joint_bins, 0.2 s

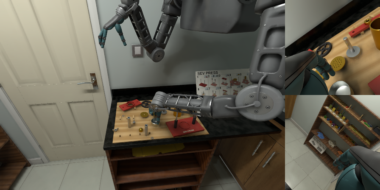R joints 10 11 -9 144 7 -115 16, 411 -206 1342, 0 0 -100, 100 0 0, 96, tips 15 -12 123, 21 106 124, 4 106 125, -13 107 122. L joints 9 22 -66 88 49 -46 -54, 234 -38 921, 0 0 -100, 16 99 0, 69, tips 15 -4 124, 24 -89 125, 6 -89 125, -10 -41 66. Torso joints 684. Base. Camera 515 525 1465, -28 -81 -51, -94 34 -2

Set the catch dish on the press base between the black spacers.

128 128 128 128 128 128 128 255 128 128 128 128 128 128 128 128 128 128 128 128 129 124 127 115 133 135 120 143 128 120 128 128 136 128 128 135 128 128 128 128 128 128 128 128
